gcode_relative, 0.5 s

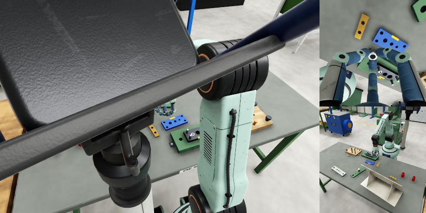R 393 -16 135, 1 0 -100, 9 -100 0, 15, tips 0 -15 146, 13 8 146, -13 8 146. Base. Camera -119 211 759, 64 -25 -73, -33 -94 3

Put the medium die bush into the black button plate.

G91 G1 X-54.6 Y-76.8 Z-9.3 A1.4 B-4.6 C-4.9 S0.6
M100 (index) 0.7 -1.5 0.0
